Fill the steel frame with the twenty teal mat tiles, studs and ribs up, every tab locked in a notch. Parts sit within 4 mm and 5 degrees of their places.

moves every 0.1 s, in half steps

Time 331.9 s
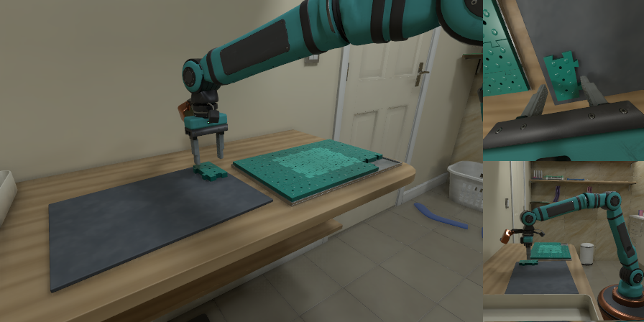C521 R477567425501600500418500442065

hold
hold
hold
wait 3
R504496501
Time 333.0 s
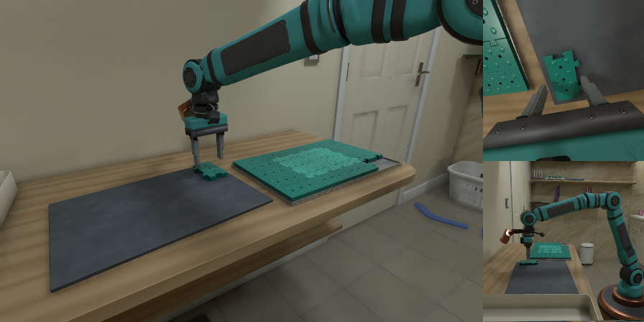C521 R477567426500600500419500442065

R503512500
R503522500
R503524500
R502524501
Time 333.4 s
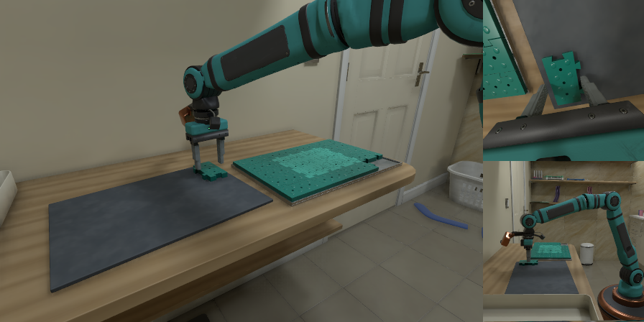C521 R477572426500600500419500442065

R502522501
R503518500
R503512500
hold
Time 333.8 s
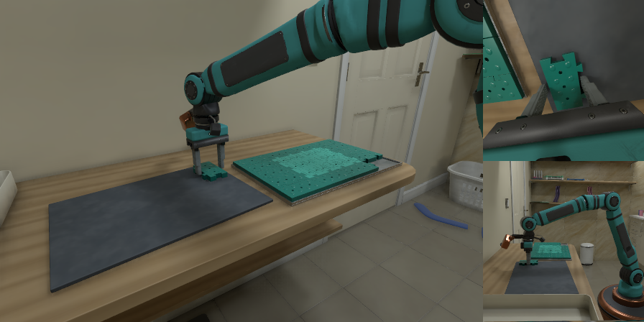C521 R477575426500600500419500442065

hold
R503496500500500500482
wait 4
R501498498
R501498498500500500490
hold
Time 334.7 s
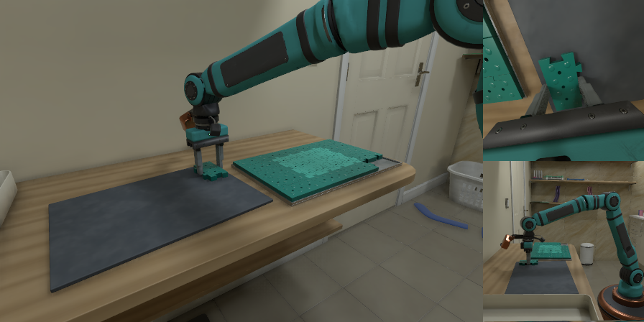C521 R477575426500600500419500442055

hold
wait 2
R503486500
R507474500500502500500
R523458502499508502500
